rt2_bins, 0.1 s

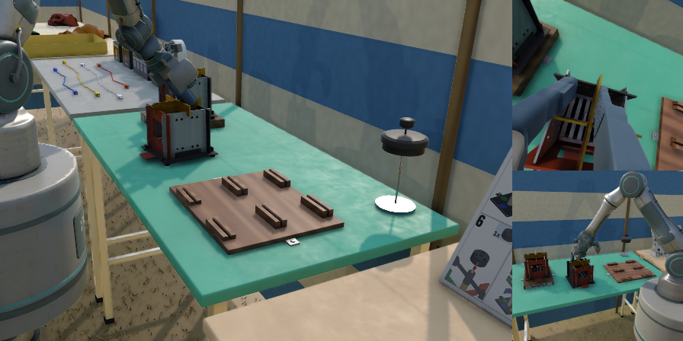R 483 438 1006, 60 15 -79, 27 -96 2, 32. Camera 194 -995 1369, 30 88 -37, 95 -32 3

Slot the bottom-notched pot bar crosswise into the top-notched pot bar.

0 128 126 138 128 128 128 164
